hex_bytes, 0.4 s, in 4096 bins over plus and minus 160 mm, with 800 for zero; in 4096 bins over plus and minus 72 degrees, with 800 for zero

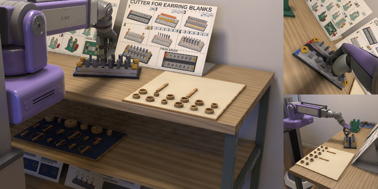R -149 541 1787, 2 100 -6, 5 6 100, 3, tips 15 35 122, 24 55 121, 7 51 123, -8 29 68, -17 30 61. Base. Camera 626, 0 37 93, 100 -1 0

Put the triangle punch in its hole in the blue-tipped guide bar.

8048048507FC7FC7C1FFF800800800800800800800800800800800800800800800800800800
